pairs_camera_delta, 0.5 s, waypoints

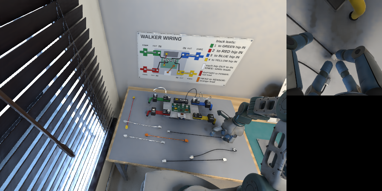R 494 244 819, 0 66 75, 99 10 -9, 69, tips 0 -70 157, 18 0 157, 0 18 158, -18 0 158. Base. Camera 807, 0 -66 -75

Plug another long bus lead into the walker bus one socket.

position x=-1 y=+11 z=+9 rotation rx=+0.0 ry=+0.1 rz=+0.1 grip=+1 thumb thumb_x=+0 thumb_y=+0 thumb_z=+0 index index_x=+1 index_y=+0 index_z=+0 middle middle_x=+0 middle_y=+0 middle_z=+0 ring ring_x=+0 ring_y=+0 ring_z=+0 | base forward=+0 left=+0 turn_left=+0.0
